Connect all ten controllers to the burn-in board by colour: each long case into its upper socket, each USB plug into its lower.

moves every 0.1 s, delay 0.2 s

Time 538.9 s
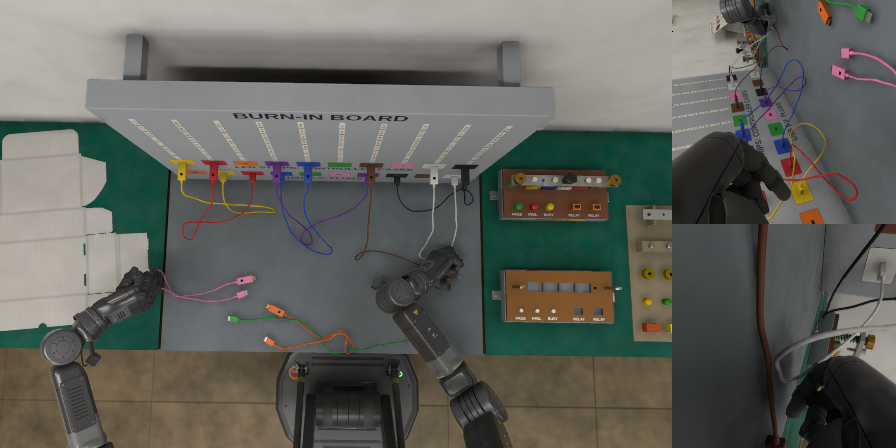C582 R582820257578559478527500596016t517525606i517569607m506544574r490540566l479540559e584783182 L398782255501559581400501501017t515476624i515431625m506457574r490460566l479461560e397756146

R502497506501500500500t499499501
R499492496
R496488487
R496490487
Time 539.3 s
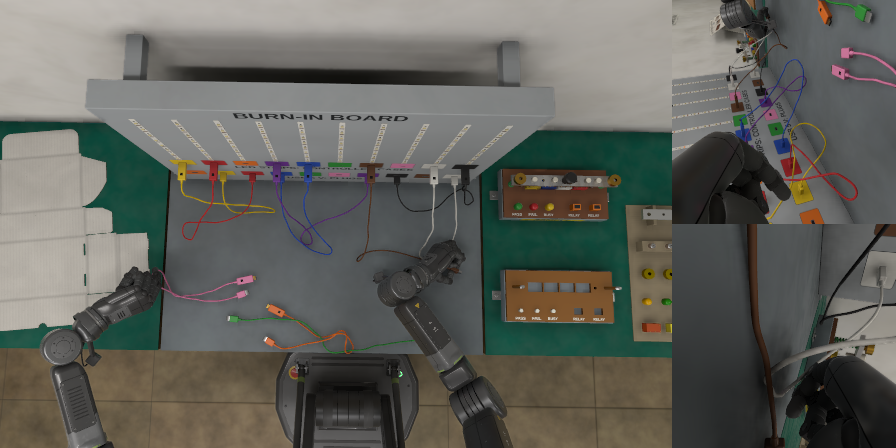C582 R583820261578559478528500596016t517525606i517569607m506544574r490540566l479540559e584782184 L398782255501559581400501501017t515476624i515431625m506457574r490460566l479461560e397756146

R499495493
hold
R501500500
hold
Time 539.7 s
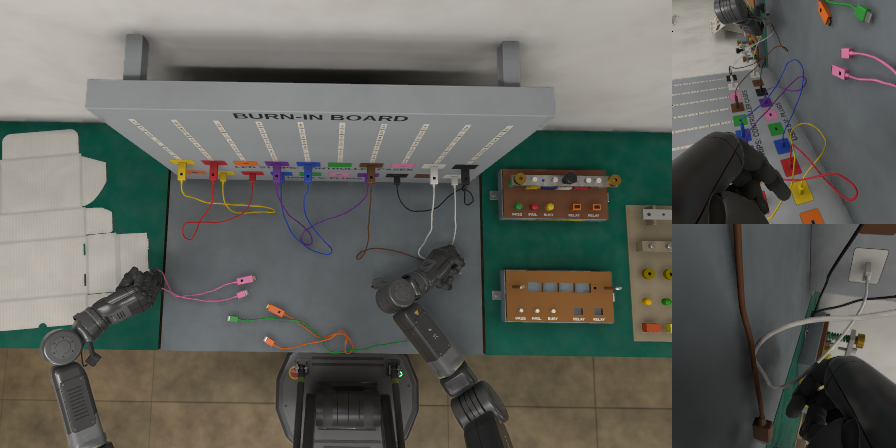C582 R582817257578559478527499596017t517524607i517569607m506544574r490540566l479540559e585783181 L398782255501559581400501501017t515476624i515431625m506457574r490460566l479461560e397756146

R500502499500502500500
R500505496500504500500
R500507495500505500500
R500509496
